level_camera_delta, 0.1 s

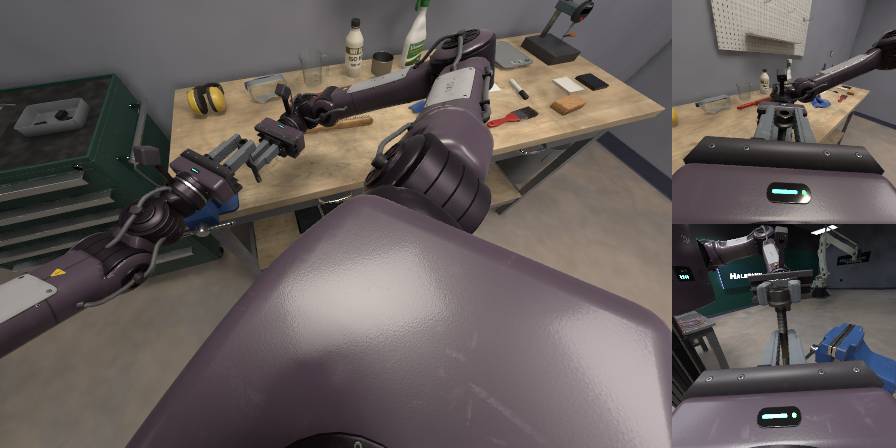R -182 374 364, -50 0 -86, -86 0 50, 11. L -186 315 356, 50 0 87, 87 0 -50, 26. Camera 560, 0 87 48, 100 0 0

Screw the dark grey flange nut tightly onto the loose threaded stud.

R500500500500500500489 L501499500500500500515
